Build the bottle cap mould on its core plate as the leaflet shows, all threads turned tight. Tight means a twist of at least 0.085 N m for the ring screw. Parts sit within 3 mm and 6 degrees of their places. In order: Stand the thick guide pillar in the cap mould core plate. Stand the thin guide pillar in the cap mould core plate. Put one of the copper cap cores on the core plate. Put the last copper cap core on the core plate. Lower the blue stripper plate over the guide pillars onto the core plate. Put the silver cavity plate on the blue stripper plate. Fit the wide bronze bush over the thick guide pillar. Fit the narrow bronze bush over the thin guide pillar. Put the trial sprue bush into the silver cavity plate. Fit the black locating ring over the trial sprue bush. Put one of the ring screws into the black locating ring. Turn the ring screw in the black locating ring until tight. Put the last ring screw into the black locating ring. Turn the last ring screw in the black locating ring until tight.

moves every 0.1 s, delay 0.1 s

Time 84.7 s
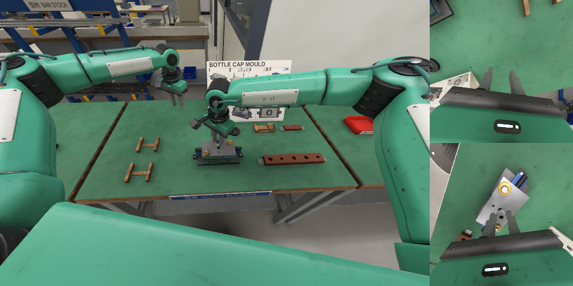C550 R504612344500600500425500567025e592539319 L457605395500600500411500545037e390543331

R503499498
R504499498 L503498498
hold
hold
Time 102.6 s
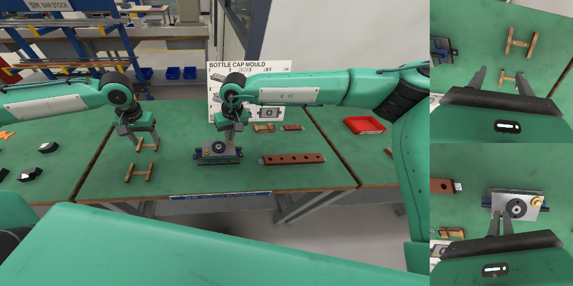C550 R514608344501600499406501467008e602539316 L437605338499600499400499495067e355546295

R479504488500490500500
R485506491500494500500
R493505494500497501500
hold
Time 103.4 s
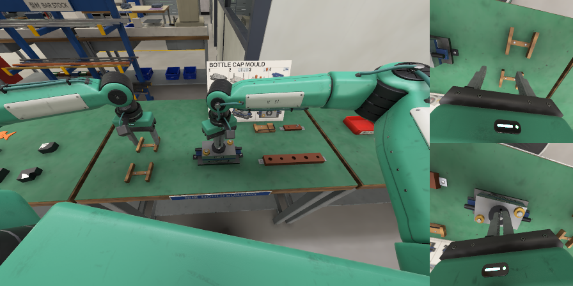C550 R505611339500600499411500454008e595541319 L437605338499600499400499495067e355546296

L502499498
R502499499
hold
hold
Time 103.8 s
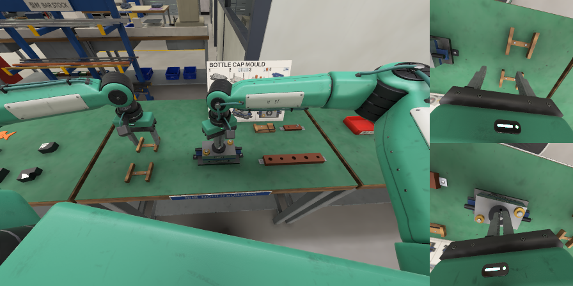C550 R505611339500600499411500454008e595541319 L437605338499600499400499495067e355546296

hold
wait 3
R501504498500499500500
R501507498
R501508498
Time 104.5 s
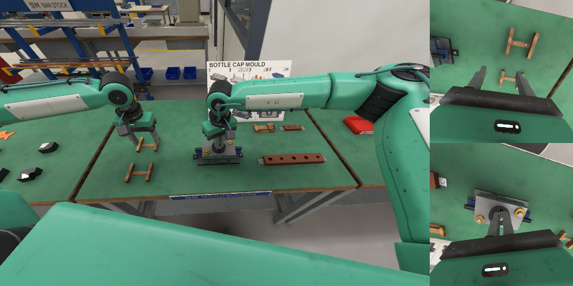C550 R505612339500600499411500454008e595542319 L437605338499600499400499495067e355546296

R501506499501500500500
hold
hold
hold
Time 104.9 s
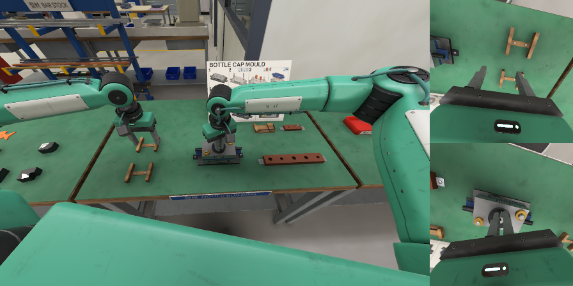C550 R505614339500600499411500454008e595543319 L437605338499600499400499495067e355546296

R501501499
R501504499
R501505498
R501504498
R501502499
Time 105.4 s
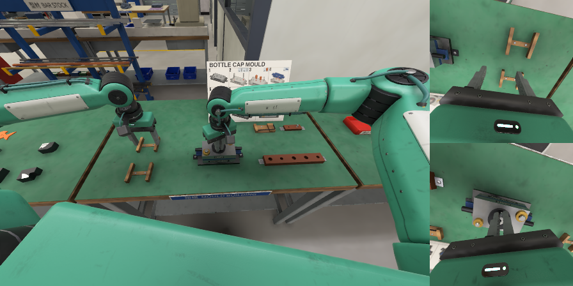C550 R505616339500600500411500454008e595544319 L437605338499600499400499495067e355546296

hold
R501500499
hold
R501500499500504500500
R501500499500523500500
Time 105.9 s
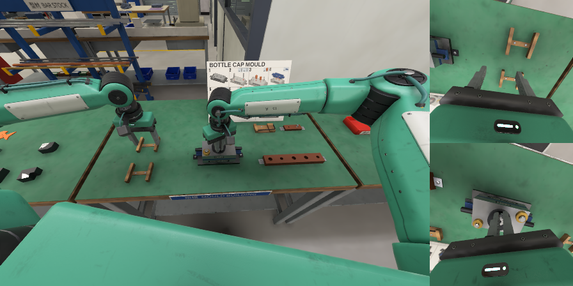C550 R505616339500600499411500454008e595544319 L437605338499600499400499495067e355546296

R501500499500545500500e498495500
R501500499500555500500
R501500499501557499500
R501500499501557499500
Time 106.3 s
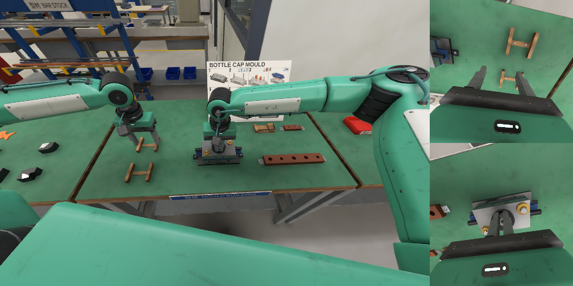C550 R505616339500600499400500507008e594543319 L437605338499600499400499495067e355546296

R501500499501557500500e497494500
R501500499500558500500
R501500499500558500500
R501500499501557500500e498492499
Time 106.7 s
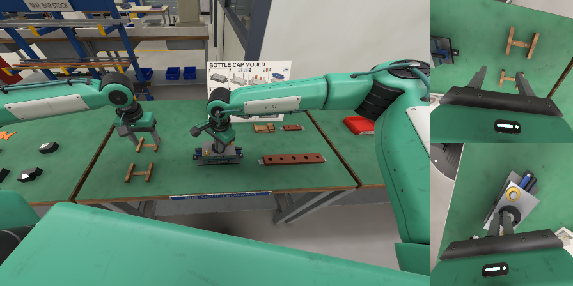C550 R505617339501600499440501580008e593540319 L437605338499600499400499495067e355546296

R501500499501557500500
R501500498501558500500
R501500498501558500500e497491499
R501500498501557500500
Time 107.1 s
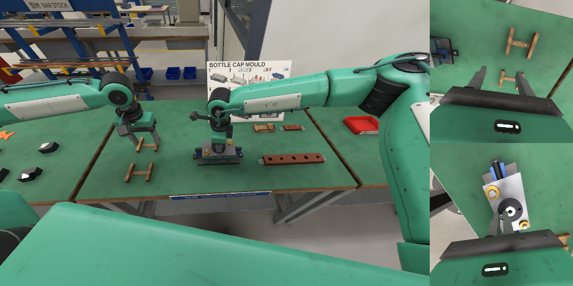C550 R505616339500600499520501598008e593537319 L437605338499600499400499495067e355546296

R501500498501557499500
R501500498500557499500
R501500498500557500500e494490499
R501500498500558500500
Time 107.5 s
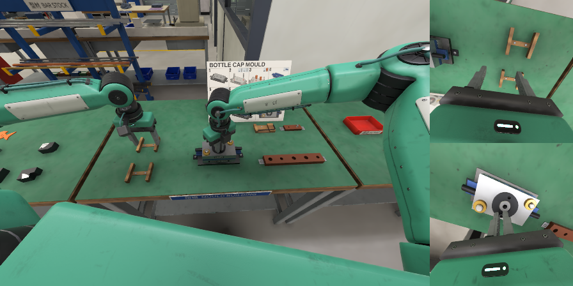C550 R505616339501600499587500549008e591533318 L437605338499600499400499495067e355546296

R501500498500557500500
R501500498500557500500
R501500499500558499500e491487498
R501500499500558499500
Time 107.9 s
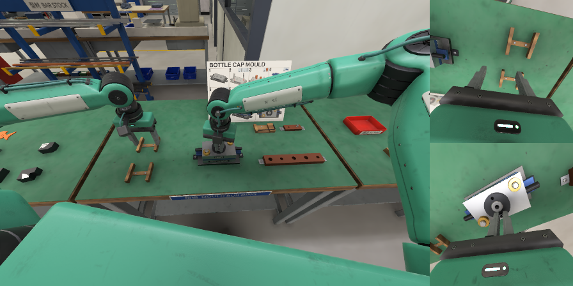C550 R505617339500600499594500467008e590528317 L437605338499600499400499495067e355546296

R501500499501557499500
R501500499501557499500
R501499499500554500500
R501499499500534500500
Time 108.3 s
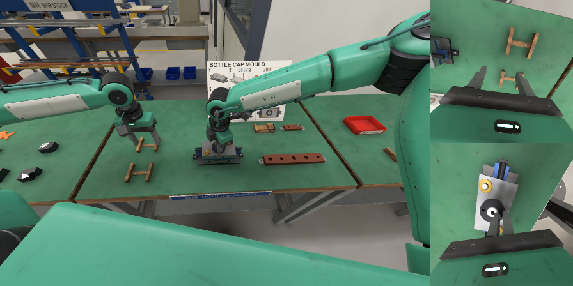C550 R505616339501600499537499407008e586521316 L437605338499600499400499495067e355546296

hold
R501499499500502500500
hold
hold
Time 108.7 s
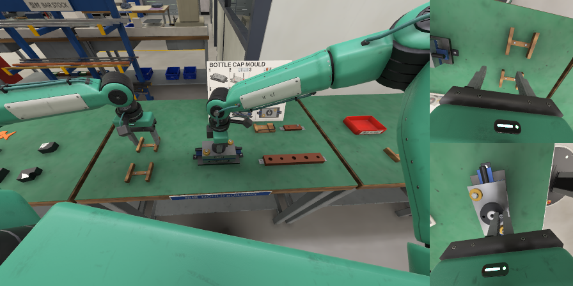C550 R505616339501600499507499400008e585519315 L437605338499600499400499495067e355546296

R501499499500500500512
hold
hold
hold
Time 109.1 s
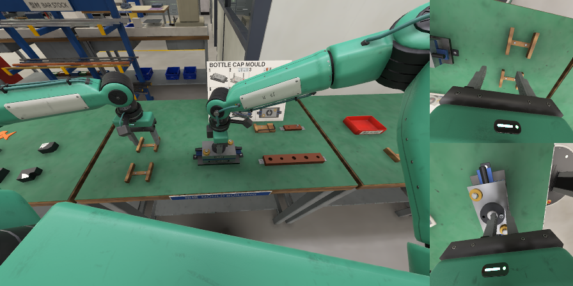C550 R505616339501600499507499400020e585519315 L437605338499600499400499495067e355546296

R500500499501496500500
R500500499500476500500
R501499498500454500500
R502499499500443500500e507514504
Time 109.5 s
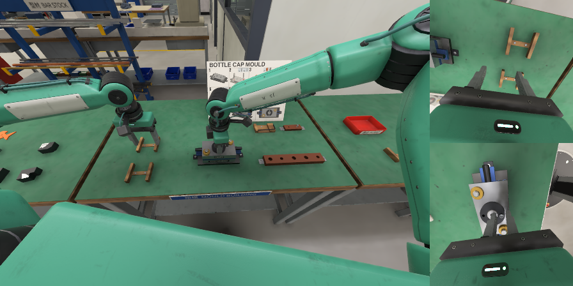C550 R505617339501600499522499402020e585520316 L437605338499600499400499495067e355546296

R501499499500441500500
R500499499500441500500
R501499498499442500500
R501499499499442501500
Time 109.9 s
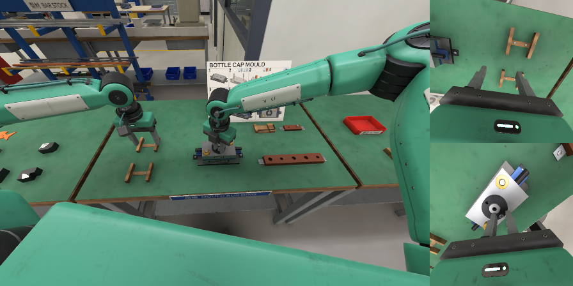C550 R505617339501600500593499462020e589528317 L437605338499600499400499495067e355546296

R501500499500441501500
R501499499500441500500e503510502
R501499498500441500500
R500499499500441500500
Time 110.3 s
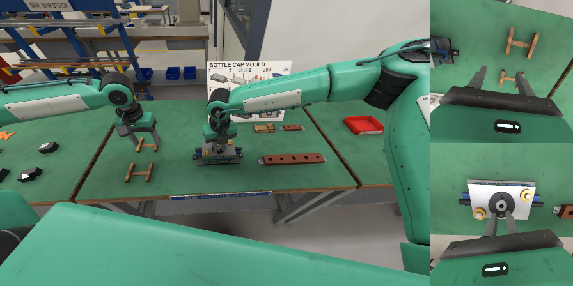C550 R505617339501600499593500537020e591532318 L437605338499600499400499495067e355546296

R501500499500441500500
R501499499499442500500
R501499499499442500500e502508501
R500499499499441501500
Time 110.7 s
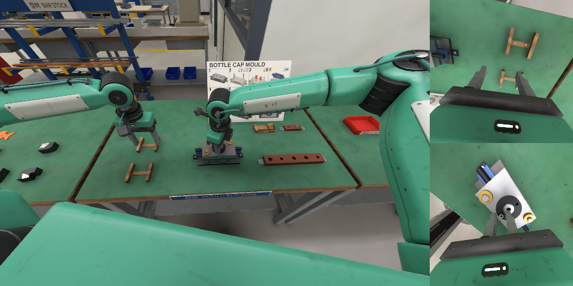C550 R505617339501600499532500595020e592537318 L437605338499600499400499495067e355546296

R500499499500441501500
R501499499500442500500
R501500499500441500500e501507501
R501499499500441500500
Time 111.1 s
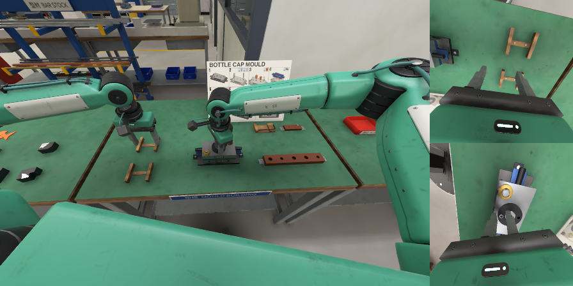C550 R505616339501600499448501585020e594540319 L437605338499600499400499495067e355546296

R501499498499441500500
R501499498499441500500
R501499499500442500500
R501499499500441500500e499505501
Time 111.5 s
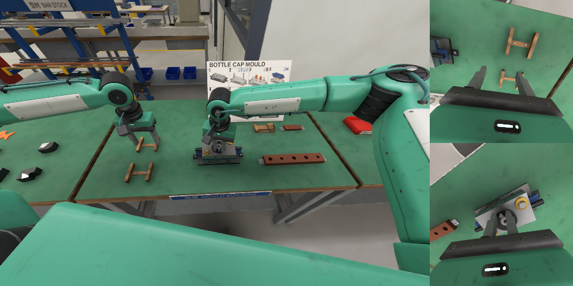C550 R505616339501600499401501515020e594543319 L437605338499600499400499495067e355546296

R501500499500445500480
R500500499500465500500
L501499499
hold
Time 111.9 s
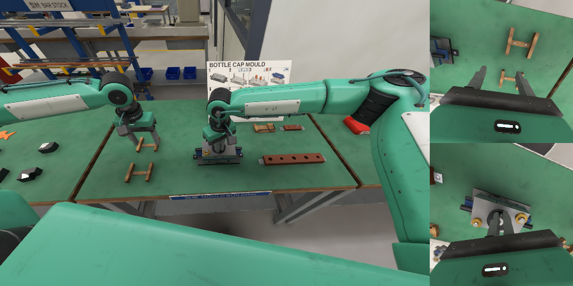C550 R505616339501600500416501445008e595545319 L437605338499600499400499495067e355546296

R501499499500504500500
R501499499500525500500
R501499499500547500500e498495500
R501499499500557500500
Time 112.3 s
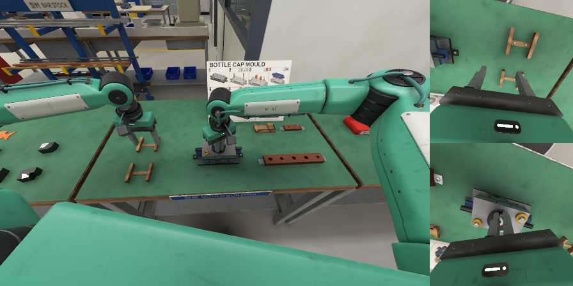C550 R505616339501600499410501457008e595545319 L437605338499600499400499495067e355546296

R501499499501559500500
R501499499501560500500
R501499499501560500500e497494500
R501499499501559500500
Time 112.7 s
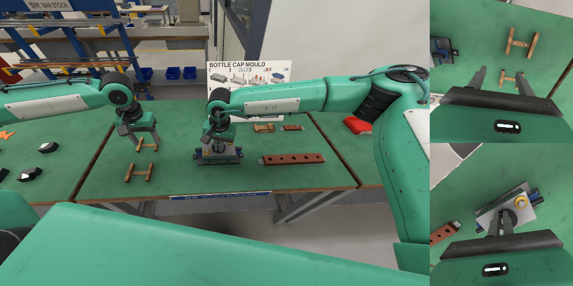C550 R505616339501600499414501551008e594541319 L437605338499600499400499495067e355546296

R501499499501559500500e498491499
R501499499501560500500
R501499499501560500500
R501499499501559500500e497491499
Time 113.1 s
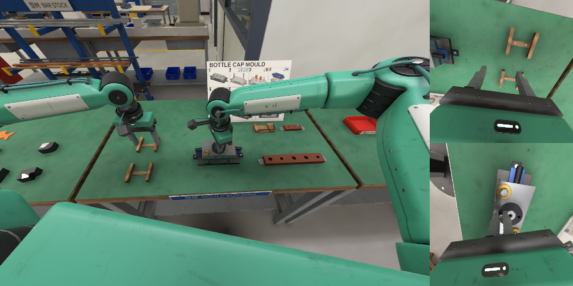C550 R505616339501600499474501596008e593539319 L437605338499600499400499495067e355546296

R501499499501559500500
R501499499501560500500
R501499499500560499500
R501499499500559499500e494489499
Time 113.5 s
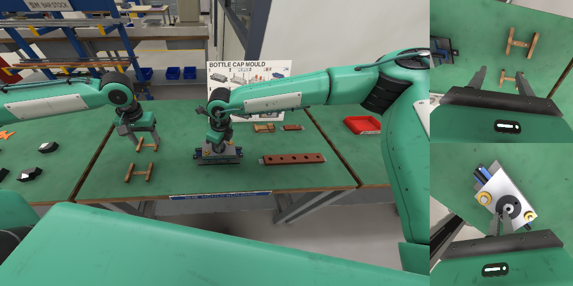C550 R505616339500600499558500581008e592535318 L437605338499600499400499495067e355546296

R501499499501559500500
R501499499501559500500
R501499499501560499500
R501499499500560499500e493486498
